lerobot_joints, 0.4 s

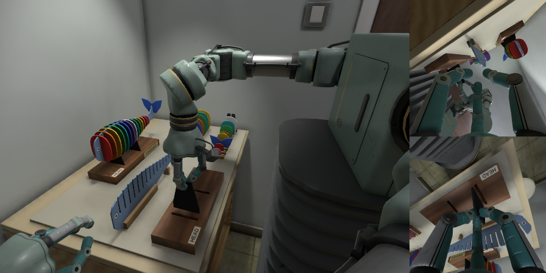R joints 88 9 -91 104 123 -109 100, 419 33 137, 0 0 -100, 87 50 0, 0, tips 0 -6 145, 8 5 146, -5 2 145. L joints 62 46 -72 59 -61 90 -34, 562 217 119, 0 -93 -36, 100 0 0, 23, tips 0 20 147, 17 -10 147, -16 -9 147. Torso joints 327. Base. Camera 252 441 472, 25 -86 -43, -96 -29 1
{"right_j1.pos": 88.2, "right_j2.pos": 9.5, "right_j3.pos": -90.8, "right_j4.pos": 104.1, "right_j5.pos": 122.5, "right_j6.pos": -108.9, "right_j7.pos": 99.9, "right_grip.pos": 0, "right_thumb_x.pos": 0.0, "right_thumb_y.pos": -6.5, "right_thumb_z.pos": 145.3, "right_index_x.pos": 8.4, "right_index_y.pos": 5.5, "right_index_z.pos": 146.1, "right_middle_x.pos": -5.3, "right_middle_y.pos": 1.8, "right_middle_z.pos": 144.6, "left_j1.pos": 62.1, "left_j2.pos": 46.0, "left_j3.pos": -71.6, "left_j4.pos": 58.6, "left_j5.pos": -60.8, "left_j6.pos": 90.2, "left_j7.pos": -34.2, "left_grip.pos": 16, "left_thumb_x.pos": 0.0, "left_thumb_y.pos": 19.6, "left_thumb_z.pos": 146.9, "left_index_x.pos": 16.9, "left_index_y.pos": -9.8, "left_index_z.pos": 146.6, "left_middle_x.pos": -16.5, "left_middle_y.pos": -9.4, "left_middle_z.pos": 146.6, "t1.pos": 327.2, "forward.pos": 0.0, "left.pos": 0.0, "turn_left.pos": 0.0}

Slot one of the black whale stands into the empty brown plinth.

{"right_j1.pos": 86.7, "right_j2.pos": 9.2, "right_j3.pos": -89.7, "right_j4.pos": 101.2, "right_j5.pos": 123.6, "right_j6.pos": -108.7, "right_j7.pos": 96.1, "right_grip.pos": 25, "right_thumb_x.pos": 0.0, "right_thumb_y.pos": 18.9, "right_thumb_z.pos": 126.7, "right_index_x.pos": -24.7, "right_index_y.pos": -14.5, "right_index_z.pos": 115.7, "right_middle_x.pos": 25.8, "right_middle_y.pos": -14.3, "right_middle_z.pos": 115.7, "left_j1.pos": 62.1, "left_j2.pos": 46.0, "left_j3.pos": -71.6, "left_j4.pos": 58.6, "left_j5.pos": -60.8, "left_j6.pos": 90.2, "left_j7.pos": -34.3, "left_grip.pos": 16, "left_thumb_x.pos": 0.0, "left_thumb_y.pos": 19.6, "left_thumb_z.pos": 147.0, "left_index_x.pos": 17.5, "left_index_y.pos": -9.6, "left_index_z.pos": 146.7, "left_middle_x.pos": -16.7, "left_middle_y.pos": -9.7, "left_middle_z.pos": 146.7, "t1.pos": 327.2, "forward.pos": 0.0, "left.pos": 0.0, "turn_left.pos": 0.0}
